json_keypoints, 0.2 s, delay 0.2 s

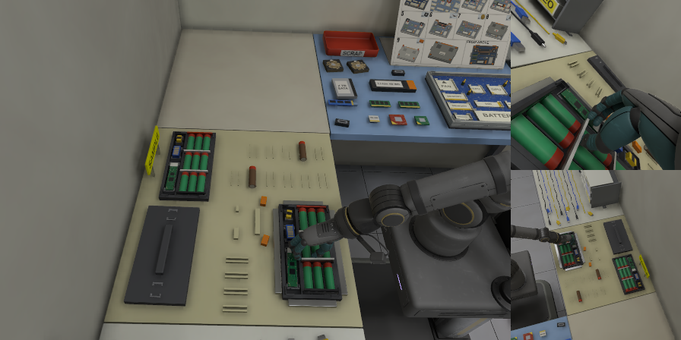R 427 109 835, 14 1 -99, 99 0 14, 23, tips 13 21 105, 20 57 105, 6 56 106. Base. Camera 566 480 1558, -3 -64 -76, -100 0 4
{"arm": {"points": [410.1, 108.0, 953.5, 405.6, 109.0, 831.7, 448.0, 109.0, 837.7], "thumb": [13.0, 21.2, 104.9], "index": [19.8, 56.7, 105.0], "middle": [5.9, 56.5, 105.6]}, "base": [0.0, 0.0, 0.000]}

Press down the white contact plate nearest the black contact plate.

{"arm": {"points": [410.0, 108.8, 972.4, 404.6, 109.7, 850.4, 449.1, 109.8, 856.7], "thumb": [14.2, 20.1, 104.2], "index": [19.7, 56.6, 105.0], "middle": [5.8, 56.5, 105.5]}, "base": [0.2, -0.1, 0.001]}
